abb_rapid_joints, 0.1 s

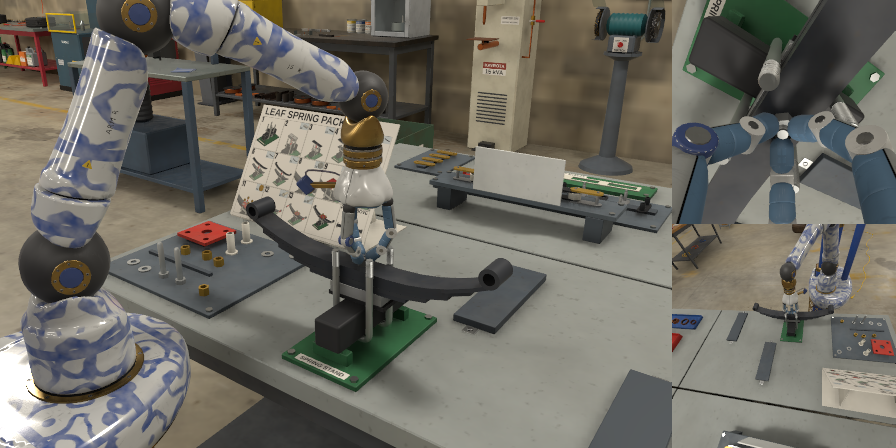R joints 23 17 -10 102 3 61 -36, 433 -224 1023, 0 0 -100, 100 4 0, 8, tips 0 -13 145, 9 7 145, -11 5 145. Torso joints 528. Base. Camera -307 -749 1441, 73 57 -38, 61 -79 -2
MoveAbsJ [22.5,17.5,-9.9,101.8,3.0,61.1,-35.8], vmax, fine, tool0;
g_MoveTo 8.3;
Set_thumb [0.0,-13.0,145.4];
Set_index [9.3,6.6,144.6];
Set_middle [-11.2,4.5,144.9];
Set_torso [528.2];
Set_base [0.0,0.0,0.0];

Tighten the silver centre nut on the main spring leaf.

MoveAbsJ [18.7,17.9,-14.4,102.2,4.6,60.7,-9.7], vmax, fine, tool0;
g_MoveTo 0.0;
Set_thumb [0.0,-9.7,144.1];
Set_index [6.3,5.9,143.7];
Set_middle [-7.0,2.3,143.5];
Set_base [0.0,0.1,0.0];
